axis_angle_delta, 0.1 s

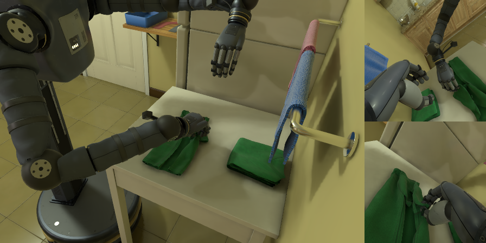R 538 -88 840, 18 32 -93, 43 82 37, 0, tips 16 45 121, 20 59 124, 5 59 124, -13 57 122, -27 59 109. L 598 -44 1076, -4 -8 -100, 31 95 -9, 35, tips 15 -22 124, 21 -72 126, 4 -72 125, -12 -73 122, -27 -75 110. Base. Camera 571 -769 1422, -9 79 -61, 99 14 4

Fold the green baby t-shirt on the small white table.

right position: -0.2 0.2 0.9; rotation: -0.20 0.11 0.97 3.1; thumb: 0.0 0.5 -0.2; index: 0.0 -0.5 -0.2; middle: 0.0 -0.2 -0.1; ring: 0.0 0.0 0.0; little: 0.0 0.0 0.0
left position: 0.0 0.0 0.0; thumb: 0.0 0.0 0.0; index: -0.1 0.0 0.0; middle: 0.0 0.0 0.0; ring: 0.0 0.1 0.0; little: 0.0 0.0 0.0
base: 0.0 0.0 0.0
